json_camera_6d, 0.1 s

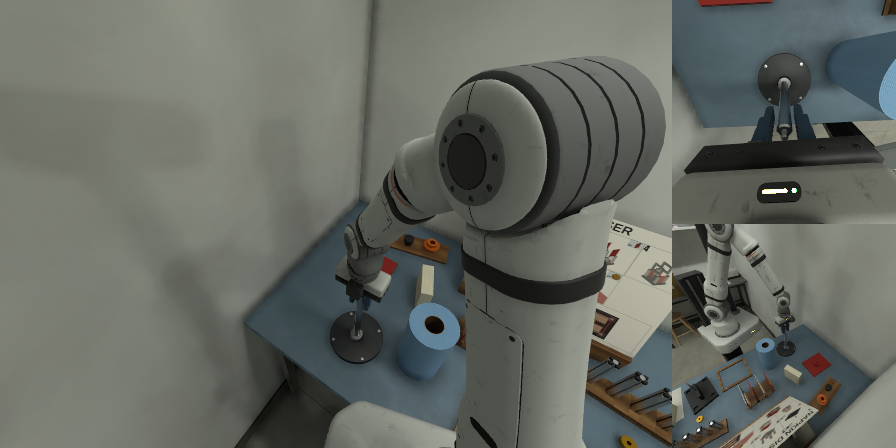R 57 183 711, 0 70 71, 84 38 -38, 27. Base. Camera 829, 0 -70 -71
{"arm": {"position": [0.057, 0.183, 0.711], "rotation": [0.537, -0.604, 0.590, 0.844, 0.382, -0.377], "gripper": 0.027}, "base": [0.000, 0.000, 0.000]}

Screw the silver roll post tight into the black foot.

{"arm": {"position": [0.058, 0.183, 0.711], "rotation": [0.537, -0.604, 0.590, 0.844, 0.382, -0.377], "gripper": 0.009}, "base": [0.000, 0.000, 0.000]}
